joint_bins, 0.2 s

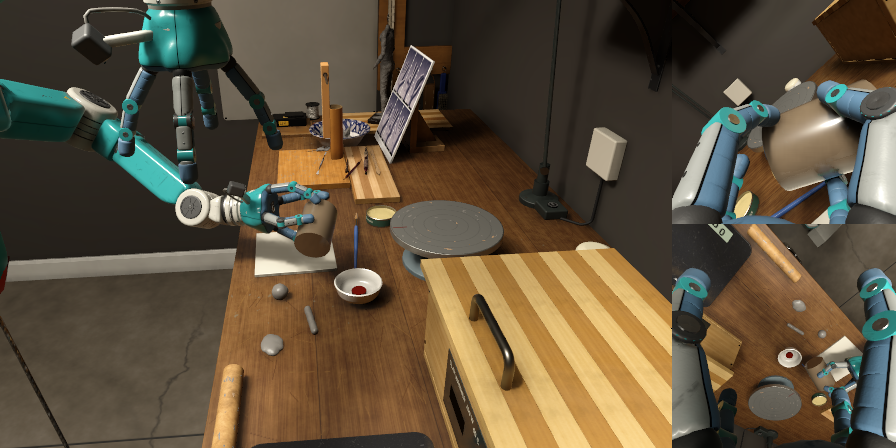R joints 121 15 -76 63 117 -97 -15, 412 79 1161, 0 0 -100, 0 100 0, 126, tips 0 -73 123, 72 0 123, 0 72 123, -72 0 123. L joints 16 70 -48 106 96 36 60, 526 365 933, 95 -29 10, -30 -95 6, 81, tips 0 41 123, 13 0 123, 0 -53 123, -58 0 127. Torso joints 440. Camera 512 -424 1339, 5 87 -49, 100 -7 -2

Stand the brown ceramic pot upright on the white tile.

128 128 128 128 128 128 128 255 128 128 128 128 128 128 128 128 128 128 128 128 129 138 119 115 75 135 139 162 128 128 128 128 128 128 128 128 128 128 128 128 128
